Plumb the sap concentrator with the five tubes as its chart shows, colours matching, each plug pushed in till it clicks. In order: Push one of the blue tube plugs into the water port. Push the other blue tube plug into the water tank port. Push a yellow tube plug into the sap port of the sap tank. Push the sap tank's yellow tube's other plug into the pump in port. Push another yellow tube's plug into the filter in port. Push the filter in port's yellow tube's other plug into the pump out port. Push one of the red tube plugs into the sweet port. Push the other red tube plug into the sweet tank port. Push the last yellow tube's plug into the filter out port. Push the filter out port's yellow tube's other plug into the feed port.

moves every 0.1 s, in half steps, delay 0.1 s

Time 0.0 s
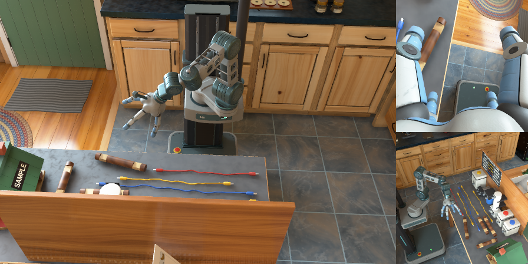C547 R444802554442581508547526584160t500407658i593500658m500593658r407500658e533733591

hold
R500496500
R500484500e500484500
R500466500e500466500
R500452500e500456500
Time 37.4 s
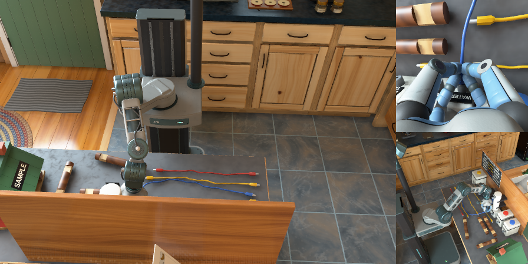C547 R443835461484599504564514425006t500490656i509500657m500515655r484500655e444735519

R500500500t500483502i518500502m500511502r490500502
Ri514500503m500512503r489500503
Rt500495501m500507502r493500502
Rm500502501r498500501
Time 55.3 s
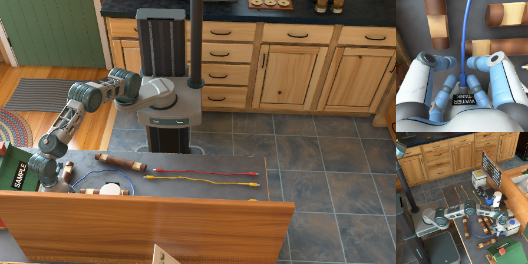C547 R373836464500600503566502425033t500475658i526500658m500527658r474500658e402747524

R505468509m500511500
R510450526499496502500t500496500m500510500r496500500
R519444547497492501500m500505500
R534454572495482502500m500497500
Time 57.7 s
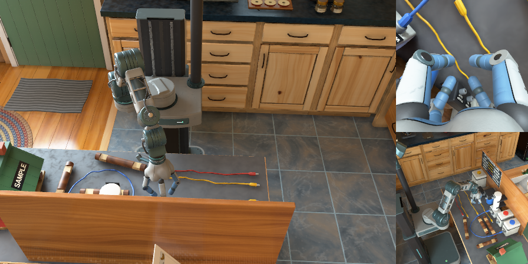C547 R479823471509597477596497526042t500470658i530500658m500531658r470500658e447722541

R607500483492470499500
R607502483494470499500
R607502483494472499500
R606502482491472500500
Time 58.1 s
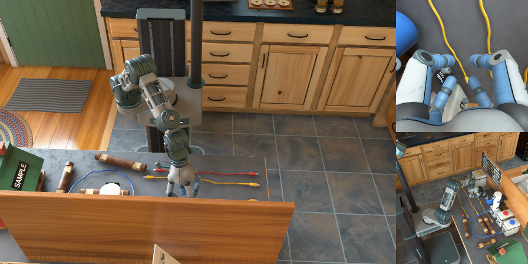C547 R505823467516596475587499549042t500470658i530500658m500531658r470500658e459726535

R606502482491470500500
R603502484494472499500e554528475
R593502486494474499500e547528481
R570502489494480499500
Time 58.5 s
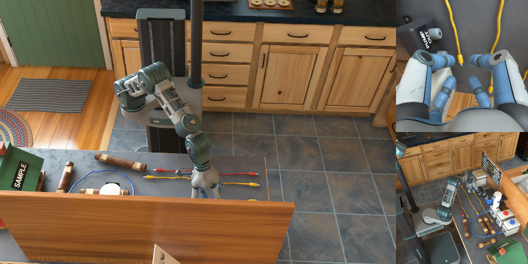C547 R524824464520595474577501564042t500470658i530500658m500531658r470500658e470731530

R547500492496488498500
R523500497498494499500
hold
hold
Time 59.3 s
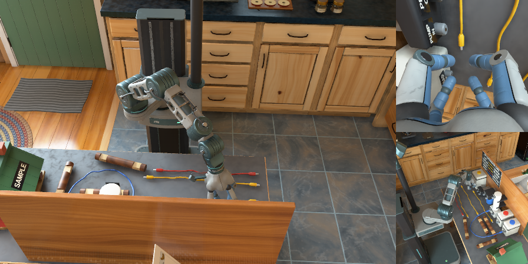C547 R533824463522594473571503570042t500470658i530500658m500530658r470500658e475733528

R510544487499504522500t500505498i492500497m500492497r508500497
R513556484501506527500t500512495i482500492m500482492r519500492
R511560481502506525500t500498502i502500502m500502502r498500502
R508560482503504519500t500506498i491500496m500491496r509500496
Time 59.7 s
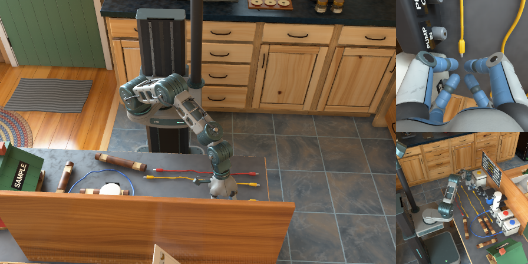C547 R535834460507596474572513568014t500481653i514500651m500514651r487500651e487741523

R502552486502502510500t500492504i513500506m500513506r486500506
R500540491503502503500r488500505
R499522497506502501500t500493503
R500508504509500500500
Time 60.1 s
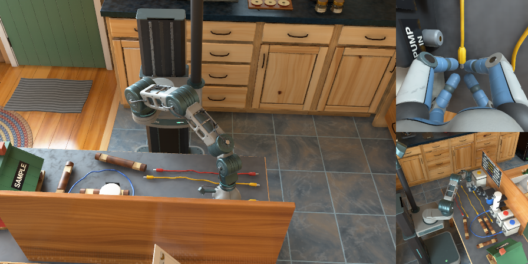C547 R535844457500597477572516567030t500475657i523500656m500523656r477500656e493747519

R499502506512500498500
R499502508513500499500
R499502506513500499500
R501502507513498499500
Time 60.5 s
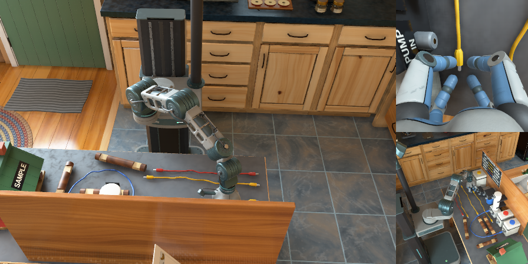C547 R535844459500599485572510568034t500474657i526500657m500526657r474500657e492748516

R498502510513498499500
R497500512513496499500
R499502513513496501500
R499502513511496500500
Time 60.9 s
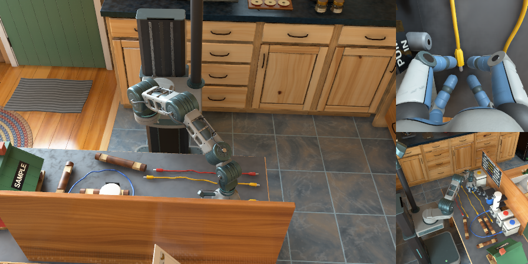C547 R535845461500600495571504570034t500474657i526500657m500526657r474500657e492749514

R497502518509492500500
R492500523504490500500t500496500i504500500m500504500r495500500e485498509
R490500524503490499500
R483500519500490500500
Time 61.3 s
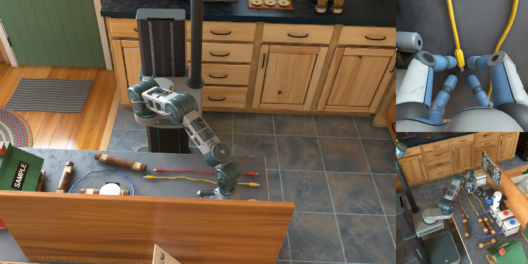C547 R534845465500600499567500574038t500471657i528500657m500528657r472500657e490749515

R473500506500490500500
R464498498500492500500
R461500494500494500500
R467500495500496500500
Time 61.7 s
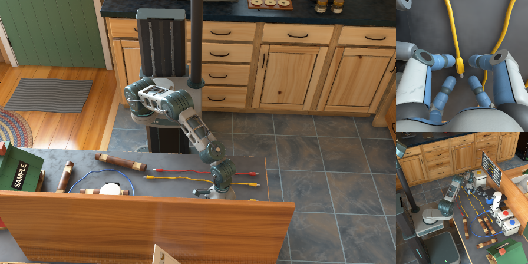C547 R527845466500600499561500579042t500470657i530500657m500530657r469500657e485747516

R479500498
R494500499500498500500
R500500500
hold
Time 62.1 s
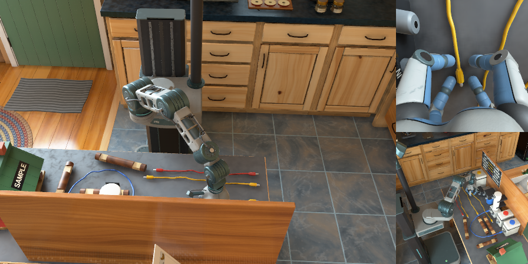C547 R524845466500600499560500580042t500470657i530500657m500530657r469500657e484746516

hold
R498500499498498499500
R497500497496494500500
R495500496496494500500
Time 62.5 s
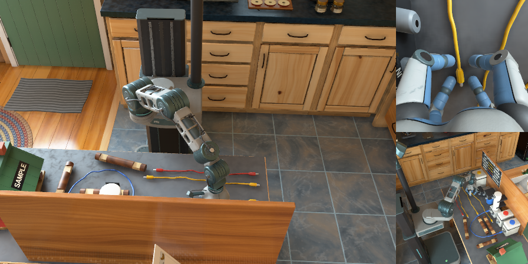C547 R524845466501600498559501581042t500470657i530500657m500530657r469500657e483746516

R496500498496494500500
R498500499497496501500
hold
hold
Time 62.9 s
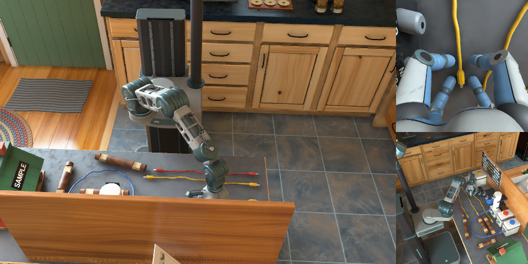C547 R524845465500600496556503582042t500470657i530500657m500530657r469500657e483745517

Rt500505500i496500500m500496500r504500500
hold
Rt500505500i496500500m500496500r504500500
Rt500505500i496500500m500496500r504500500
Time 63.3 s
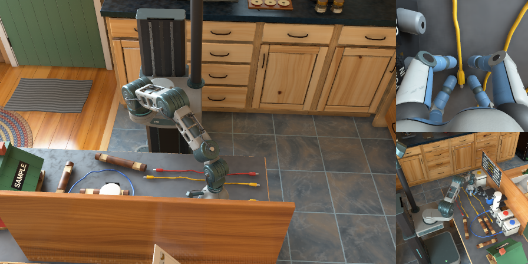C547 R524845465500600496556503582033t500474657i527500657m500527657r473500657e483746517

Rt500505500i496500500m500496500r504500500
Rt500505500i496500500m500496500r504500500
Rt500505500i496500500m500496500r504500500
Rt500505500i496500500m500496500r504500500
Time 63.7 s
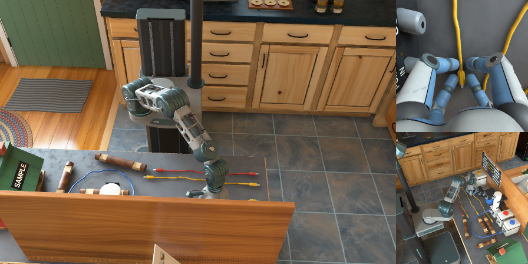C547 R524845465500600496556503582021t500482657i521500657m500522657r478500657e483746517

Rt500505500i496500500m500495500r504500500
Rt500505500i496500500m500501500r499500500
Rt500505500i496500500m500501500r499500500
Rt500506500i496500501
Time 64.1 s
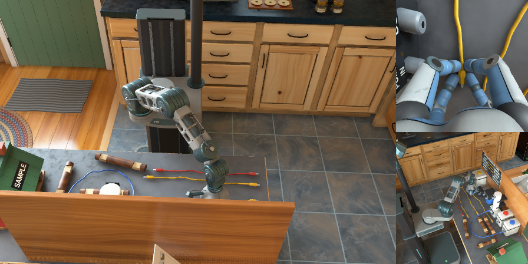C547 R524845465500600496556503582016t500487658i517500657m500522658r478500658e483745517

Rt500506500i496500501
Rt500506500i495500500
Rt500502499i493500499
Ri492500499
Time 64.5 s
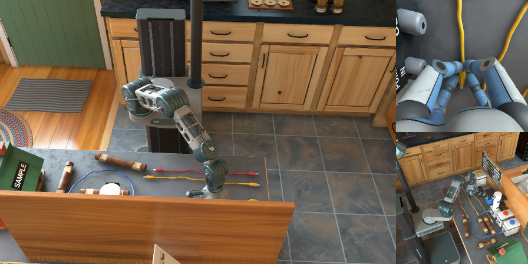C547 R523845465500600496557503582014t500489659i515500659m500522658r478500658e483745517

Ri494500498
Rt500515492i480500488m500482491r517500492
Rt500526484i465500474m500466479r533500480
Rt500533476i456500461m500458468r541500469
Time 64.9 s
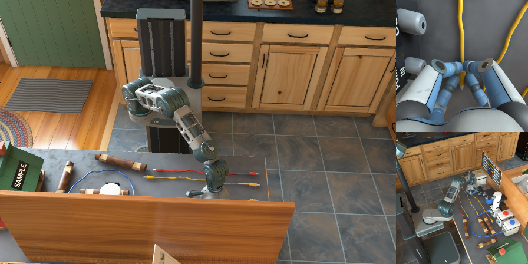C547 R524845465500600496556503582006t500490658i512500659m500515655r484500655e483745517

R500500500t500530479i459500466m500466475r534500475
R499490502t500530478i459500465m500465474r535500474
R499476502t500531477i459500464m500464472r535500472
R499466502i458500463m500463471r536500472
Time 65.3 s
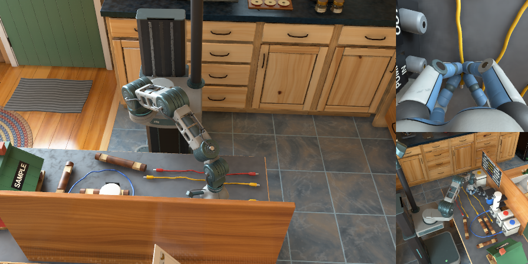C547 R524843465500600496556503582005t500491658i511500658m500515655r484500655e483744517

R500468500
R500480500
hold
hold
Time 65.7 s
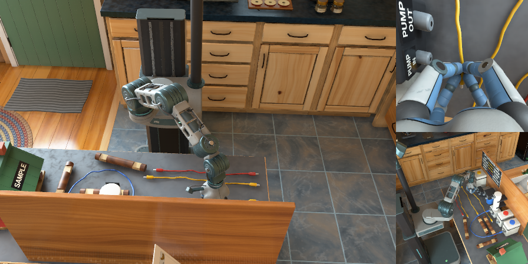C547 R523838465500600496557503582005t500491658i511500658m500515655r484500655e482742518

hold
R505488509497502497500
R509472519493504491500
R517452531488510482500
R527438538486516477500
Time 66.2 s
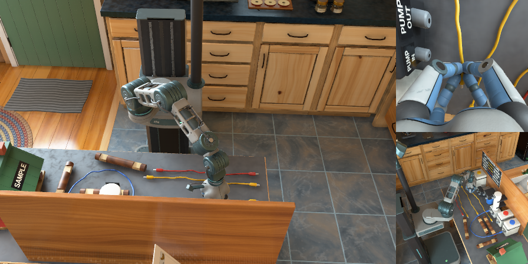C547 R525834468505600493559503581005t500491658i512500658m500515655r484500655e478737523

R547436533489522476500
R560444522492528477500
R571456507499534482500
R575464498505536485500e529506499
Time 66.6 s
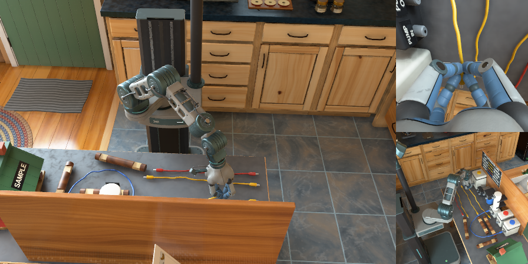C547 R536822473519597483572498569005t500491658i512500658m500515655r484500655e477730531

R572472494506536485500e531512494
R566476494506536487500t500531477e533512495
R554480495505536489500
R544488495507536490500
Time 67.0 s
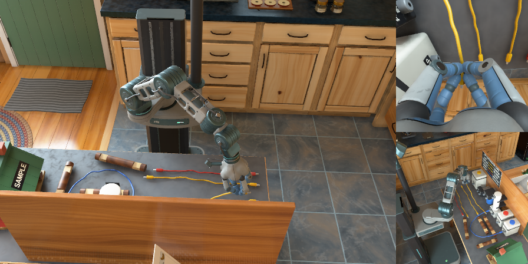C547 R550816472523595481587488547005t500491658i512500658m500515655r484500655e484732529

R530494496508538491500
R521498496508538492500
R514504497507538494500
R505508498509538495500
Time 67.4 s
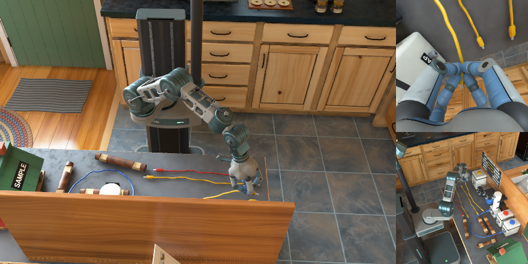C547 R557815472524595480596481521005t500492657i512500658m500516655r484500655e488733529

R498512499511536496500
R494512498511536496500
R494514498510538498500i457500462
R492514499512538498500
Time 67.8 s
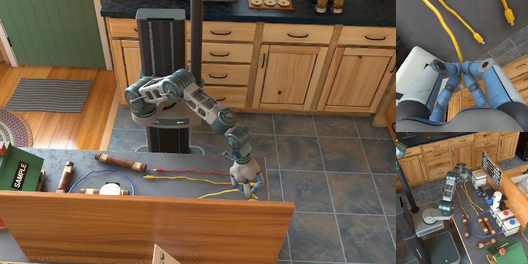C547 R556817471521596481597477492005t500492657i512500658m500516655r484500655e490734528

R494514499512538497500
R492514499511538496500
R493514497510536498500
R494514498512536498500
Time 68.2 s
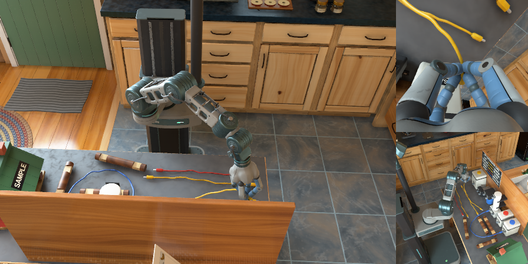C547 R555821471518597483590477464004t500492657i512500658m500516655r484500655e491735526

R496516498512536498500
R494518498513536501500e507516490
R495524496515530505500e518526477
R497532492518524510500e528536471
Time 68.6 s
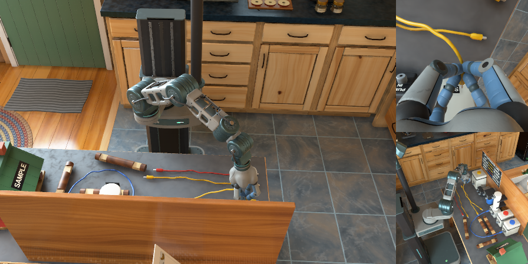C547 R553825470513599489576483438004t500492657i512500658m500516655r484500655e493739523

R501538492518518514500e540542467
R501538492518512514500e541544465
R501530492516508513500e536538472
R501522494511506509500
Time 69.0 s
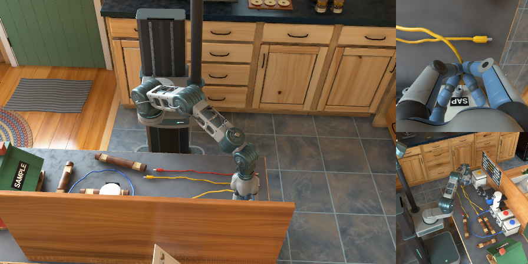C547 R553832469504600500571497429004t500492657i512500658m500516655r484500655e501748516

R501512498507502505500
hold
R500500500500500500500
hold
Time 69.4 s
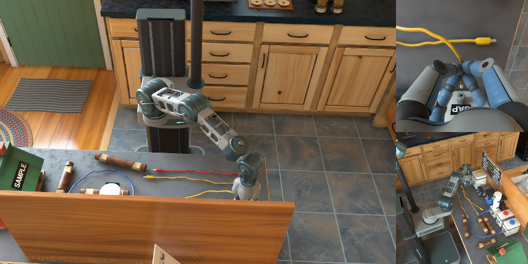C547 R553834469500600504570503428004t500492657i512500658m500516655r484500655e503750515

hold
R498498490502500501500
R496498479504498500500
R497500472
R498502475
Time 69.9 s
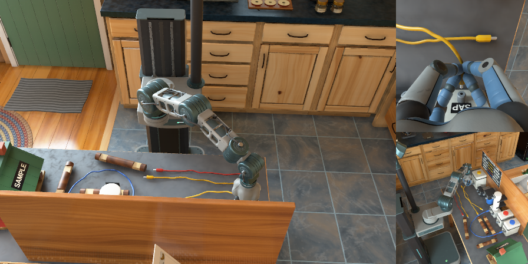C547 R553834466500600506570504429004t500492657i512500658m500516655r484500655e504752512

R499504482
R500506485
R501508487
R500506489
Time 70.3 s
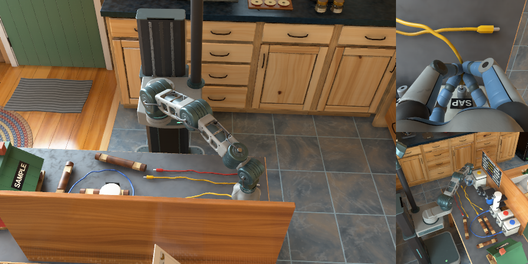C547 R553835462500600506570504429004t500492657i512500658m500516655r484500655e505755510

R500502489
R498498488
hold
hold
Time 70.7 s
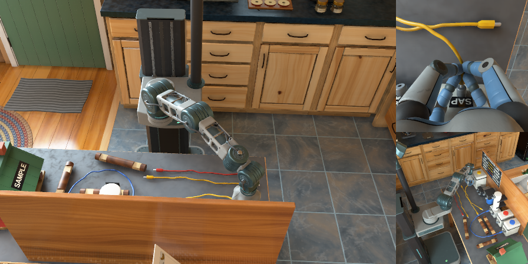C547 R553835460500600506570504429004t500492657i512500658m500516655r484500655e506756509

hold
R500498491497500501500
R499498487496500500500
R499498482492500499500
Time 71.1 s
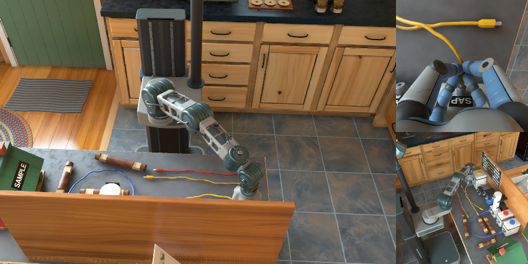C547 R553835459500600505571504429004t500492657i512500658m500516655r484500655e506756509

R499498482492500499500
R498494480
R499492478498502499500
R498490475
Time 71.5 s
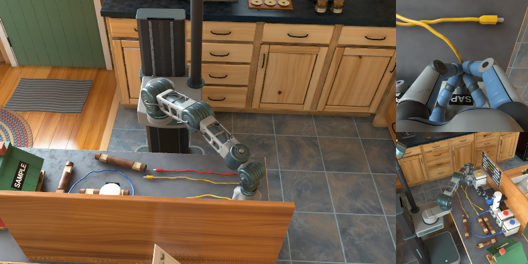C547 R553836459499600503571502429004t500492657i512500658m500516655r484500655e507757510

R498488475
R498486475
R496484474
R498486475
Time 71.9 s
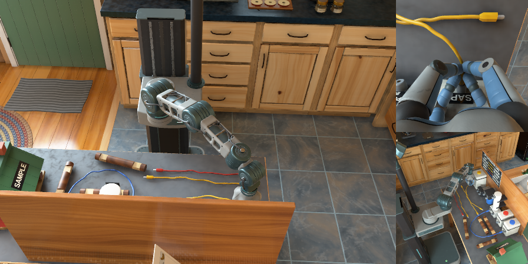C547 R553836458499600500571501429004t500492657i512500658m500516655r484500655e507756511

R497490477
R496492483
R498494490
R498496495
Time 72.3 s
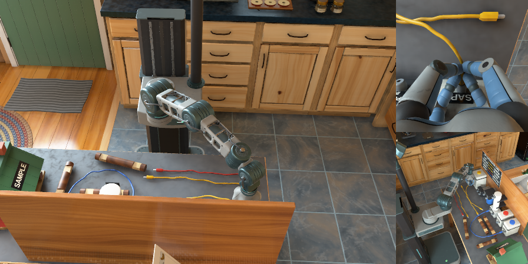C547 R553836458499600500570501429004t500492657i512500658m500516655r484500655e507756511

R497496497
R497496497505500498500r536500471
hold
hold
